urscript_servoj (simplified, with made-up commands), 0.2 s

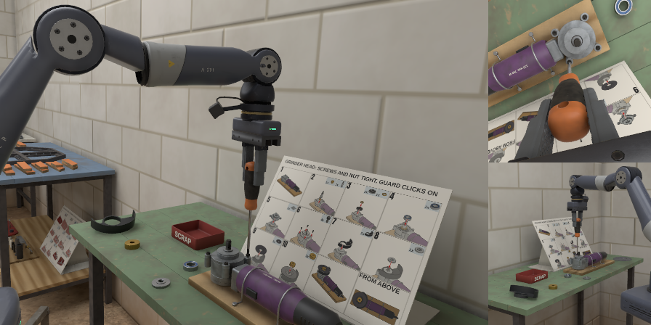R joints -9 42 44 0 93 -6, 613 85 250, 1 0 -100, -25 97 0, 31. Torso joints 453. Camera 348 -617 411, 32 93 -17, 95 -32 6
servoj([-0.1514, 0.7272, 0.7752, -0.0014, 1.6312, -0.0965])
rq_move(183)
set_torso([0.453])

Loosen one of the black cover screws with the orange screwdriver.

servoj([-0.1537, 0.7227, 0.7901, -0.0020, 1.6140, -0.6089])
rq_move(254)
